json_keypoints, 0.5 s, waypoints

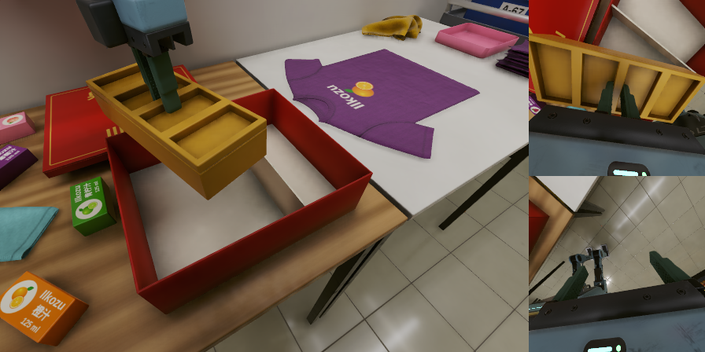R 335 -356 241, 0 0 -100, 0 -100 0, 110. L 502 147 169, -1 -1 -100, -62 -78 1, 15. Base. Head 3 49. Camera 224 4 339, 66 3 -75, 5 -100 0
{"right": {"points": [335.0, -355.9, 361.1, 334.9, -291.0, 241.0, 334.9, -421.0, 241.1]}, "left": {"points": [502.2, 147.5, 289.3, 490.8, 133.3, 169.4, 512.3, 160.4, 169.1]}, "base": [0.0, 0.0, 0.000], "head": [0.052, 0.850]}

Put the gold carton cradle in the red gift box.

{"right": {"points": [335.0, -355.9, 361.0, 334.9, -290.9, 241.0, 335.0, -420.9, 241.0]}, "left": {"points": [538.5, -10.8, 279.3, 525.2, -19.9, 159.4, 551.1, -3.1, 159.2]}, "base": [-0.1, 0.1, 0.000]}
